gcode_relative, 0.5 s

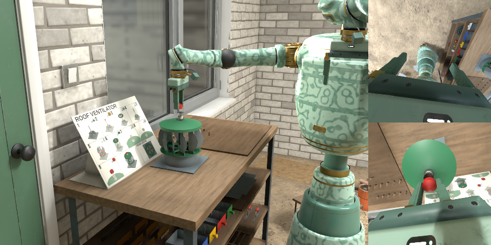R 593 -382 260, -1 -1 -100, 86 52 -1, 33. L 421 260 433, 0 0 -100, 42 -91 0, 110. Base. Camera 1428 859 621, -55 -79 -28, -82 57 0

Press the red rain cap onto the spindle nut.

T1 G91 G1 X-4.0 Y4.3 Z-9.8 A0.0 B0.0 C0.0 S22.9
